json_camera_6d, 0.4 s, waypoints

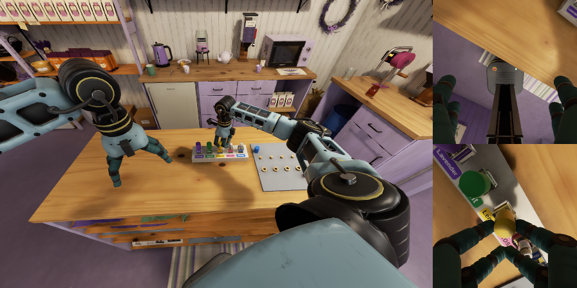R 35 2 732, 0 69 73, 51 -63 59, 19, tips 18 -18 130, 19 18 131, -19 6 130, -19 -4 130. L -200 58 389, 0 68 73, 84 -40 37, 112, tips 19 66 131, 19 -66 131, -19 -66 131, -19 66 131. Head -33 47. Camera 636, 0 -68 -73
{"right": {"position": [0.035, 0.002, 0.732], "rotation": [-0.862, -0.371, 0.346, 0.507, -0.626, 0.593], "gripper": 0.019, "thumb": [0.018, -0.018, 0.130], "index": [0.019, 0.018, 0.131], "middle": [-0.019, 0.006, 0.130], "ring": [-0.019, -0.004, 0.130]}, "left": {"position": [-0.200, 0.058, 0.389], "rotation": [-0.544, -0.614, 0.572, 0.839, -0.395, 0.374], "gripper": 0.112, "thumb": [0.019, 0.066, 0.131], "index": [0.019, -0.066, 0.131], "middle": [-0.019, -0.066, 0.131], "ring": [-0.019, 0.066, 0.131]}, "head": [-0.575, 0.821]}

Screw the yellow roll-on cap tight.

{"right": {"position": [0.031, 0.006, 0.729], "rotation": [-0.621, -0.573, 0.534, 0.784, -0.452, 0.427], "gripper": 0.004, "thumb": [0.018, 0.002, 0.122], "index": [0.019, -0.013, 0.115], "middle": [-0.019, -0.021, 0.112], "ring": [-0.019, 0.023, 0.111]}, "left": {"position": [-0.200, 0.058, 0.389], "rotation": [-0.545, -0.614, 0.571, 0.838, -0.396, 0.375], "gripper": 0.112, "thumb": [0.019, 0.066, 0.131], "index": [0.019, -0.066, 0.131], "middle": [-0.019, -0.066, 0.131], "ring": [-0.019, 0.066, 0.131]}, "head": [-0.574, 0.821]}
